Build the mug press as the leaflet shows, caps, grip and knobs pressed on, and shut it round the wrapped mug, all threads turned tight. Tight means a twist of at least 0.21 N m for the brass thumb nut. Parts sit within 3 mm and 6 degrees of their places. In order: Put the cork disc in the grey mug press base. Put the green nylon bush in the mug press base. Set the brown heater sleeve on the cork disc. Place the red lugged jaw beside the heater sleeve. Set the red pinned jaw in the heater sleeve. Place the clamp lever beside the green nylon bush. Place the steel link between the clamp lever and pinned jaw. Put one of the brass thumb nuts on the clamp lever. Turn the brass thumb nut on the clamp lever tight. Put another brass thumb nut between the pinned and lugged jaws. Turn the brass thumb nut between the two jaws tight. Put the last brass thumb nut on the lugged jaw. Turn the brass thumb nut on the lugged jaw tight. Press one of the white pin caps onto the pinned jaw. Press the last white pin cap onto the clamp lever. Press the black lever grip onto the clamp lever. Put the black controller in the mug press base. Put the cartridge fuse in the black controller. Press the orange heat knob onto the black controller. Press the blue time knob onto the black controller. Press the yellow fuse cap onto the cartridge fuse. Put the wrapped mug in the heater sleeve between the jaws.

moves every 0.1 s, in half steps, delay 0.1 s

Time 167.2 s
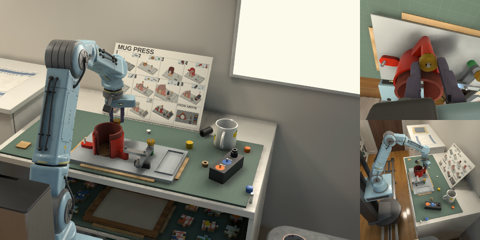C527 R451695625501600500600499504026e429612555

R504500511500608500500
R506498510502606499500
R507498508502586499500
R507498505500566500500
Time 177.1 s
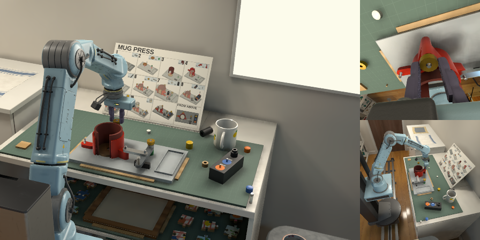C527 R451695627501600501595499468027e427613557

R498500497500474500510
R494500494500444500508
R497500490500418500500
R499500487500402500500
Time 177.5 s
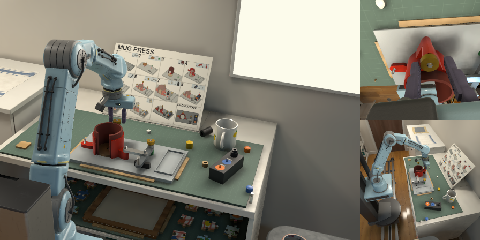C527 R451695626501600501600499495035e428612556

R504500486500408500500
R505498493500428500500
R505500497500460500500
R504500500500488500488
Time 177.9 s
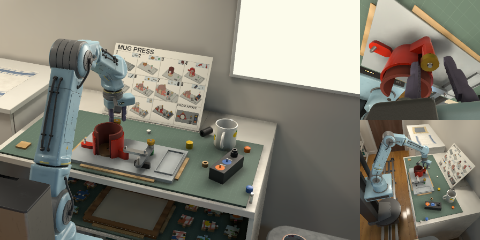C527 R451695624501600501585499553035e433611553

R502500503500520500500
R499500507500548500500
R499500510500578500500
R500500512500598500491
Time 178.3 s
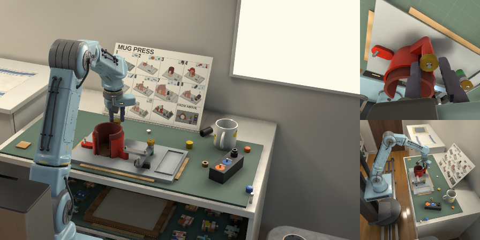C527 R451695625501600501597499525027e431612554

R501500513502608499500
R503500514499608498495
R507500512500610500500e471510521
R500500496500460500500e509496492
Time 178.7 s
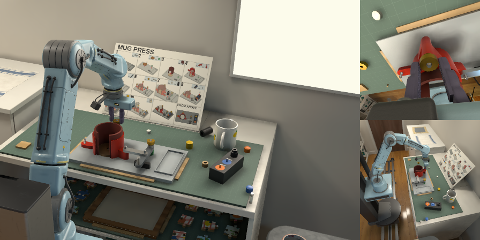C527 R452695628501600501585500447028e426613558

R498500488500410500490
R500500491500438500490
hold
R500500500500500500504
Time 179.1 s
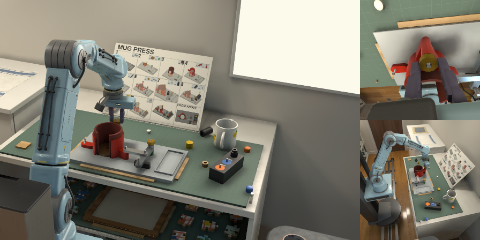C527 R451695626501600501599499484026e429612555

R500500500500502500490
hold
R500500500500504500500
R501500502500512500500
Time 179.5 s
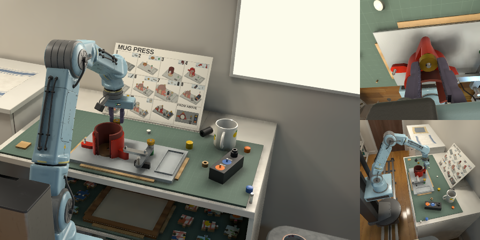C527 R451695626501600501599499483026e429612555

R502500503500514500500
hold
hold
R501500502500502500510
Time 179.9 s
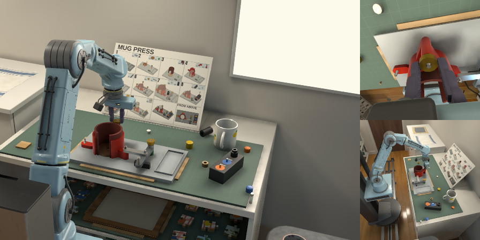C527 R451695627501600501598499478026e429613556

R501500502500502500509
hold
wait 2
R500500500
R498496501
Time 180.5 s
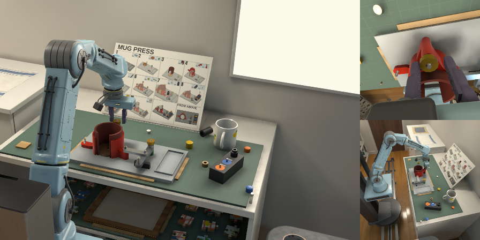C527 R451695627501600501597500477035e429613556

R498478501
R494462501
R466468505500502500500
R432488510500502500503
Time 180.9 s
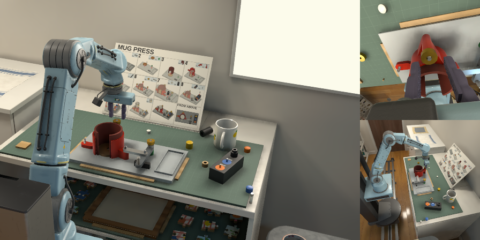C527 R450690627501600501597499477035e428612555

R403510515500502500500
R388524517500504500500
R379534518
R379534518499502498500
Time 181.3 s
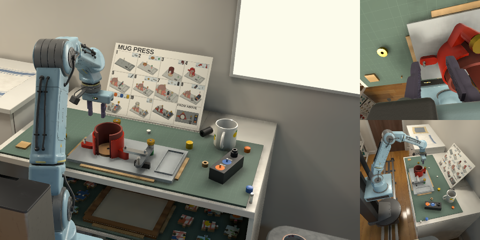C527 R425694631501600501597499474038e418612556

R385536516499504498500
R394540516
R422550512501502502500
R449558508
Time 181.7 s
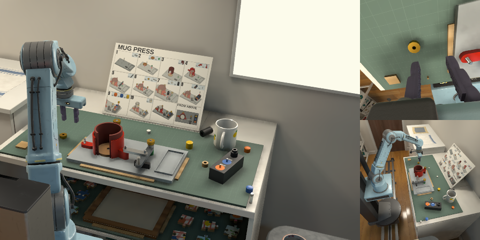C527 R405701634502600501596499473038e410616560

R477554504
R491542500500500500500
R500524500
R502508499
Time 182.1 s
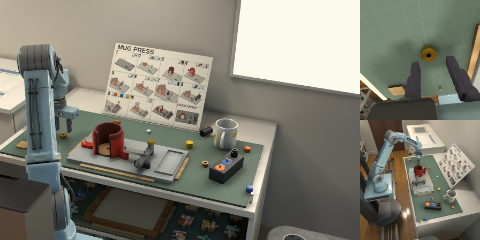C527 R400712635501600501596499472038e407620565

hold
hold
R499514503
R499526503
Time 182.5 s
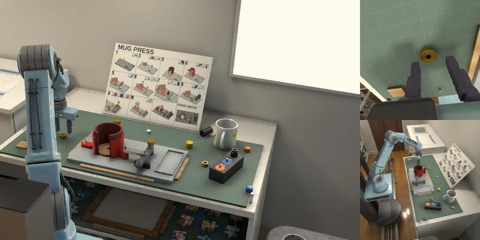C527 R400712635501600501596499472038e407620565

R502524503
R504512500
hold
R502502499
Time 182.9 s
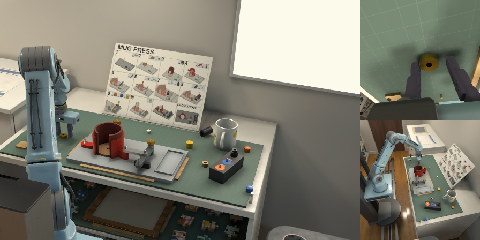C527 R400717635501600501596499472038e406622567

R502500499500500500462
hold
R500500500
hold
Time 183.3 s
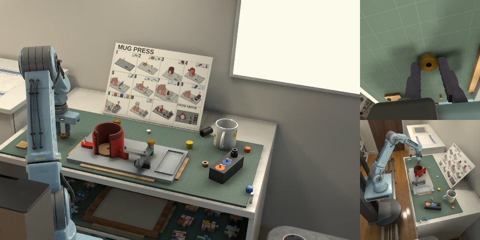C527 R400717635501600501596499472026e407622567

hold
hold
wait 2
R500480500
R502462499501502502500
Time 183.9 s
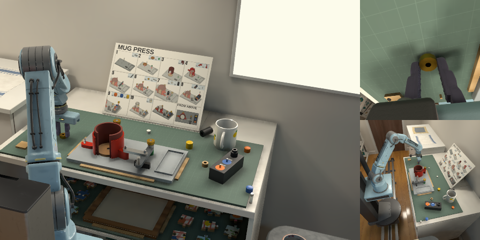C527 R400716635501600501596499472025e407621567

R511458491501512502500
R524464486500524500500
R534474479500536500500
R540482473500542500500
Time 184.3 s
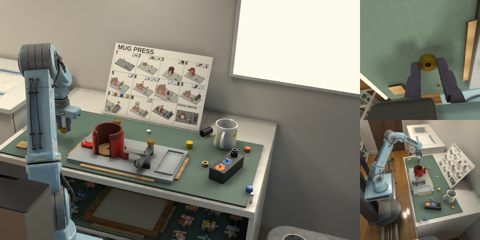C527 R403709633501600501593500463025e408618563

R542486472500544500500
R542486472499546498500
R542486472499544498500
R543486471500544500500
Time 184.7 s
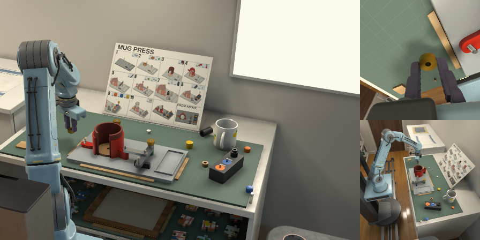C527 R412705627501600502576500435025e409614557

R542486472500544500500
R542486472498544501500
R538486474500542500500
R536490478500536500500
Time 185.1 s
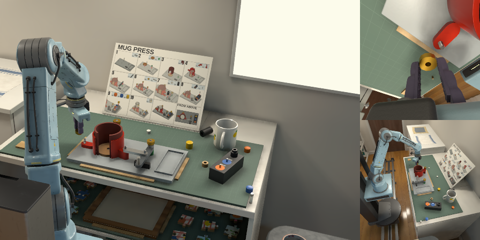C527 R421702621501600501551501414025e411611552

R522502486500524500500
R512514493499512498500
R503512498
R500504500500500500500
